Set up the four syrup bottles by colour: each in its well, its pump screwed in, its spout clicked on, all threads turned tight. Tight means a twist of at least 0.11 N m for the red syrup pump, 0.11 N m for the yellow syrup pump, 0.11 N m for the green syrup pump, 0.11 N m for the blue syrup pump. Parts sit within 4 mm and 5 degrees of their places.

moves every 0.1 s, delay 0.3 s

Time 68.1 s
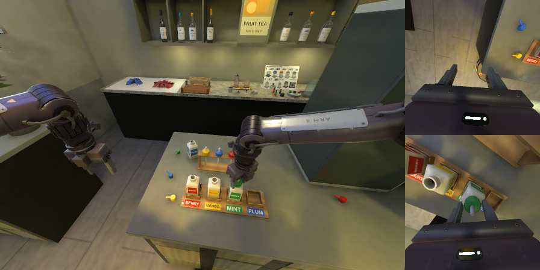C539 R537631328501600500584499555046e592528290 L405610327500600500600500500072e378531258

R501499500500446500500
R501500501500445500500e498502502
R500499501500445500500
R500500500499446500500
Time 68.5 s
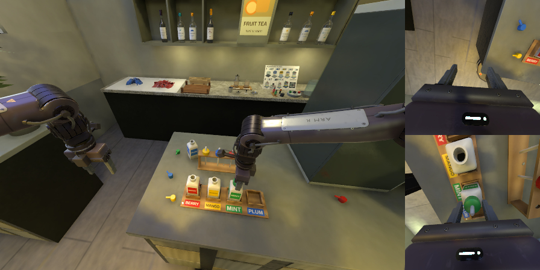C539 R537631328500600501516499599046e592528290 L405610327500600500600500500072e378531258

R500499500500446500500
R500500500500451500485
R501499499500471500500
hold
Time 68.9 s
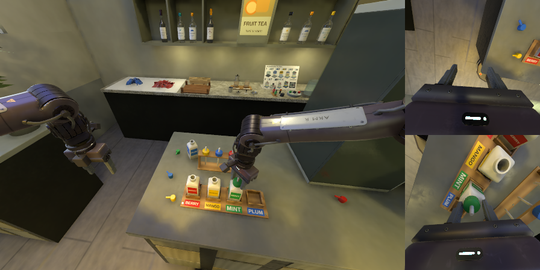C539 R537631329500600500438500578046e591526290 L405610327500600500600500500072e378531258

R501500498500499500500
R501500499
hold
R501500499500505500500
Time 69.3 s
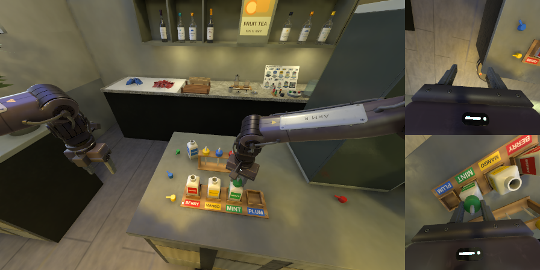C539 R537631329500600500414500551036e589524290 L405610327500600500600500500072e378531258

R502500498500525500493
R502500498500545500504
R502500498500553501500
R502500497500555501500
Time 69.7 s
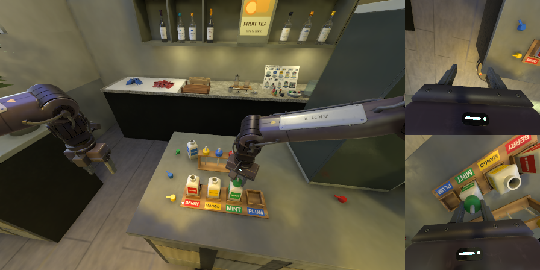C539 R537631329500600500418500558036e589524290 L405610327500600500600500500072e378531259

R501500497500555500500
R500500497500554500500
R500500497500554500500e501509503
R500500498500554500500
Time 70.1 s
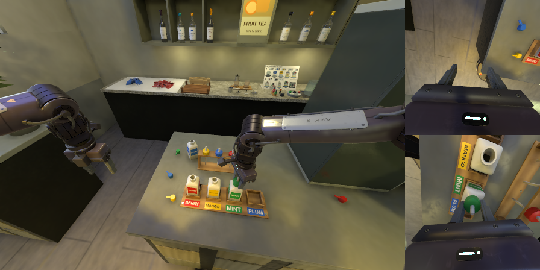C539 R537631328500600500485500599036e593529290 L405610327500600500600500500072e378531258

R500500498500555500500
R500500498501555500500
R499500498501554500500e501508502
R499500499501554501500e497499501
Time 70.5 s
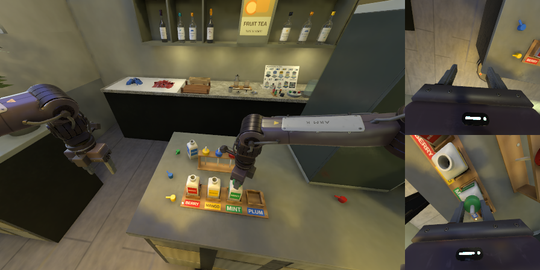C539 R537631328501600500563500578036e595534291 L405610327500600500600500500072e378531258

R499500499501555501500
R499500500500555500500e498501502
R499500500500554500500e496497502
R499500500500554500500
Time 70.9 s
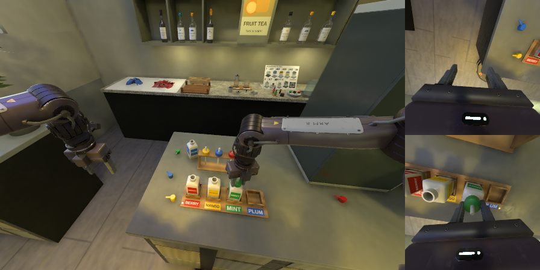C539 R536631327500600500600500506036e595536291 L405610327500600500600500500072e378531259

R500500500501555500500e498503502
R500500500501555500500e497498501
R500500501501554500500
R501500501500554500500e497500502
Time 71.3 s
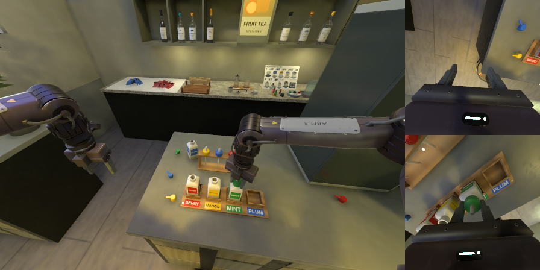C539 R536631328500600499572499430036e595537292 L405610327500600500600500500072e378531259

R501500501500554500500e498497501
R501500501501554500500
R501500500501555500500e500503501
R502500500500555500500e499498500
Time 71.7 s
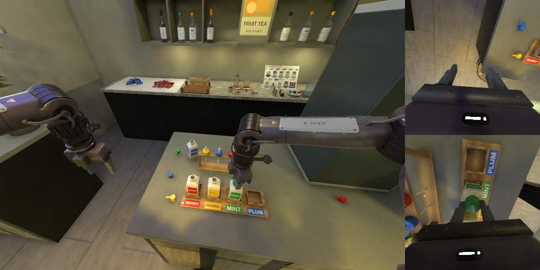C539 R535632328500600499497499400036e594537292 L405610327500600500600500500072e378531259

R503500500500554500500
R503500500500554500500e499501501
R503500500500555500500e500498500
R502500499501550500500
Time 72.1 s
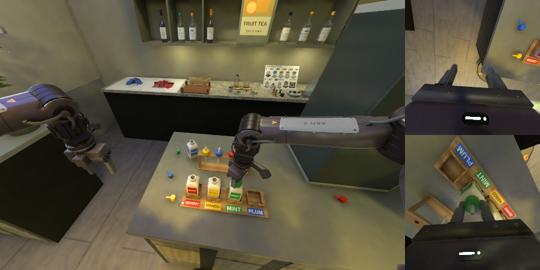C539 R535631329500600499424500435036e594537292 L405610327500600500600500500072e378531258

R502500499501529500500
R501500499500509500500
hold
hold
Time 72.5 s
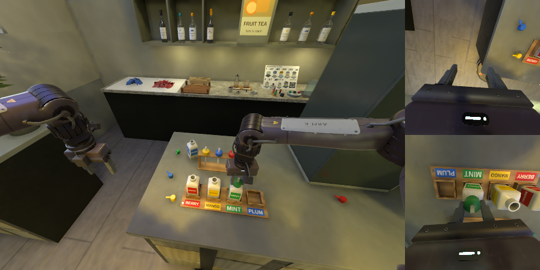C539 R536632329500600500400500505036e596538292 L405610327500600500600500500072e378531259

R501500499500500500510
R501500499500500500509
hold
hold
hold
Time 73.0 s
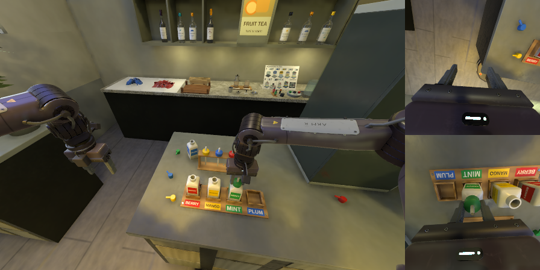C539 R536632329500600500400500508036e596539292 L405610327500600500600500500072e378531258

hold
R501499499500495500500
R500499498500476500500e496494501
R500499498500457500500
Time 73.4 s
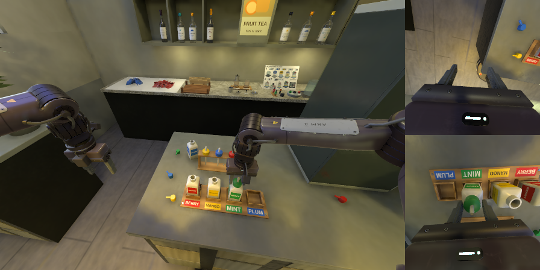C539 R536632329500600500400500508045e595539292 L405610327500600500600500500072e378531258

R500499499500450501500e495491500
R499499499500449501500
R499500498501448500500
R500500497501448500500e492490501
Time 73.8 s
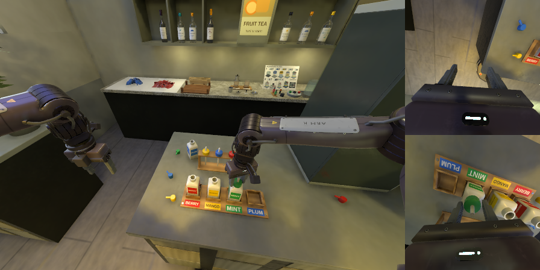C539 R536632329500600500407500464045e595537292 L405610327500600500600500500072e378531258

R501499497500448500500
R501499497500453500485
R501500498500472500500
hold
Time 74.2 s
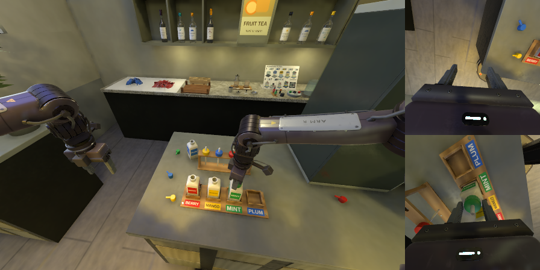C539 R535632329500600500460500408045e593532291 L405610327500600500600500500072e378531258

hold
hold
hold
R501499499500505500493
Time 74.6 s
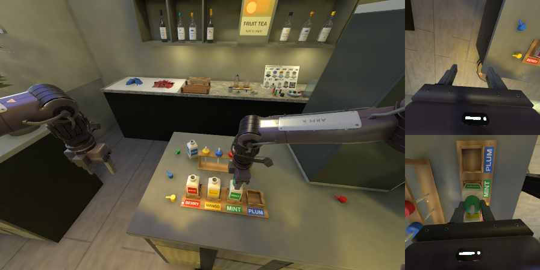C539 R535632328500600499494499400036e592530291 L405610327500600500600500500072e378531258

R501499499500525500504e501503501
R501500500500545500500
R502500500500553500500e503510502
R502499500500554500500
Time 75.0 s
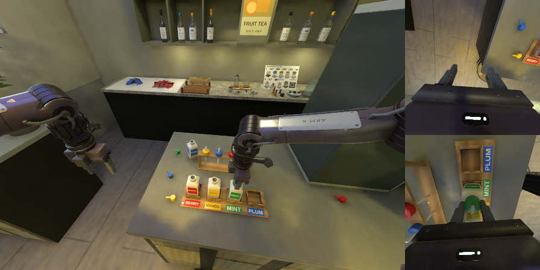C539 R535632328500600499486499401036e592530291 L405610327500600500600500500072e378531258

R502499500500554500500
R502500500500551500500e503510502
R502500499501539500500
R502500499501528500500
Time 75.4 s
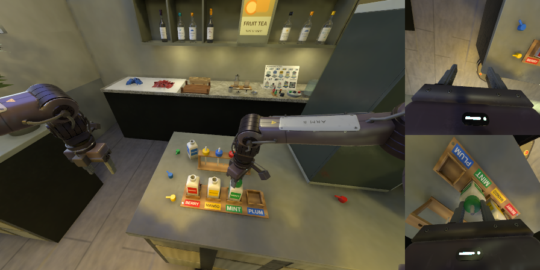C539 R536632329500600500419500441036e593534292 L405610327500600500600500500072e378531258

R502500499500524501500
R501499499500522501500
R501499499500514500500
R501499499500506500500
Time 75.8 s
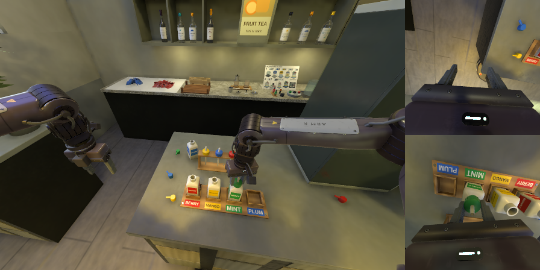C539 R536632329500600500400500491036e595538292 L405610327500600500600500500072e378531258

hold
hold
R501499498500501500514
hold
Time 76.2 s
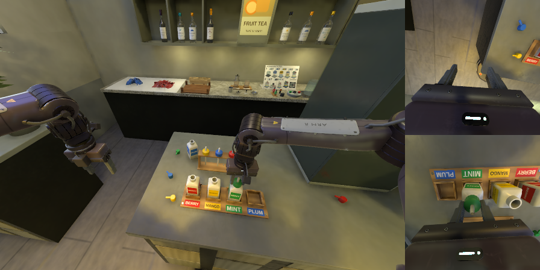C539 R536632329500600500400500507036e596539292 L405610327500600500600500500072e378531258

hold
hold
R501498499500499500500e497496501
R501490499500490500500
R500480499500479500504
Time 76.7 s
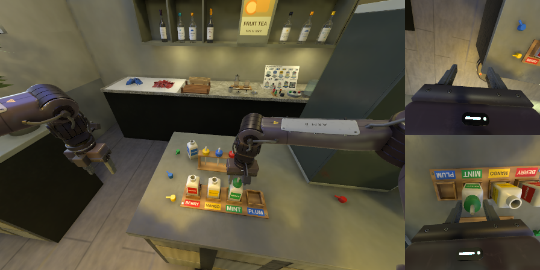C539 R536632329500600500400500507050e596539292 L405610327500600500600500500072e378531258

R500469502500467500500e495474494
R501465505500458501500e491467492
R502473514500457500500e487475496
R502486524500458500500e481486504
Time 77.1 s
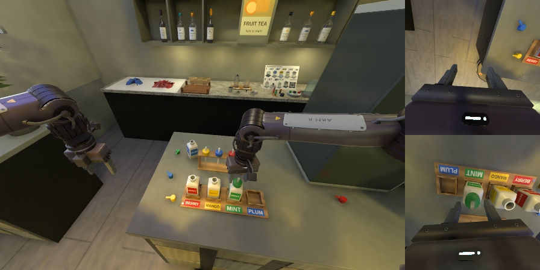C539 R536626329500600500401500484054e595536291 L405610327500600500600500500072e378531258

R503494536500456500500e476494511
R504499544500453500500e471499515
R504501546500451500500
R504500547501450500500
